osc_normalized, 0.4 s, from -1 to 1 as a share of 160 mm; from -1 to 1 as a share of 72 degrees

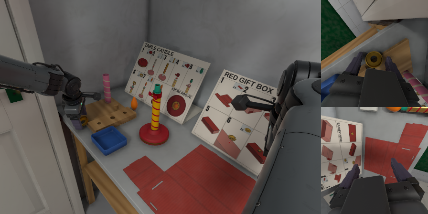R 426 -199 237, 33 4 -94, -89 -32 -33, 94. L 265 456 27, 17 21 -96, 62 73 27, 68. Base. Camera 33 -230 540, 61 58 -54, 72 -69 7

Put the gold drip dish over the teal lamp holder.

[0.000, 0.000, 0.000, 0.000, 0.000, 0.000, -1.00, 0.000, 0.000, 0.004, 0.000, 0.000, 0.000, 0.14, 0.000, 0.000, 0.000]
